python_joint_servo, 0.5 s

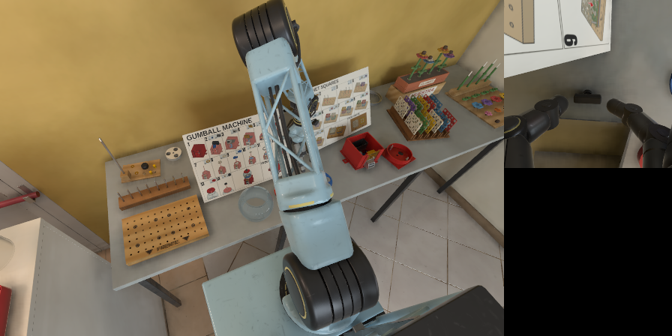R joints 4 55 -31 103 46 37 114, 647 -301 43, 0 1 -100, -100 -4 0, 52, tips 0 -39 175, 30 122 159, 0 36 178, -30 125 157. Torso joints 626. Base. Camera 10 175 919, 56 -23 -80, -38 -93 0
arm.servo_j([0.071, 0.954, -0.547, 1.792, 0.802, 0.642, 1.997])
arm.gripper.move(0.052)
arm.move_thumb(0.000, -0.039, 0.175)
arm.move_index(0.030, 0.122, 0.159)
arm.move_middle(0.000, 0.036, 0.178)
arm.move_ring(-0.030, 0.125, 0.157)
torso.move(0.626)
base.move(0.000, 0.000, 0.000)

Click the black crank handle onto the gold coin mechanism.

arm.servo_j([0.083, 0.979, -0.526, 1.785, 0.819, 0.617, 1.984])
arm.move_index(0.030, 0.125, 0.156)
arm.move_ring(-0.030, 0.124, 0.157)
